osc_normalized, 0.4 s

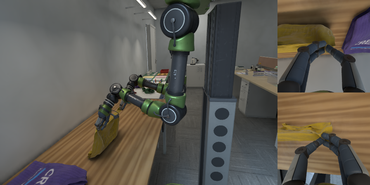R 509 -148 988, 41 13 -91, 3 -99 -13, 0, tips 0 -6 144, 12 3 146, -12 3 146. L 527 156 988, 40 0 -92, 19 98 8, 0, tips 0 12 144, 12 -2 146, -12 -2 146. Base. Camera 86 885 1411, 25 -93 -27, -97 -24 -6

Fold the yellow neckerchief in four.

[-0.049, -0.001, 0.347, 0.062, -0.194, 0.014, 1.00, 0.000, 0.000, 0.000, 0.000, 0.000, 0.000, 0.000, 0.000, 0.000, -0.080, -0.002, 0.353, -0.018, -0.192, 0.001, 1.00, 0.000, 0.000, 0.000, 0.000, 0.000, 0.000, 0.000, 0.000, 0.000, 0.000, 0.000, 0.000]
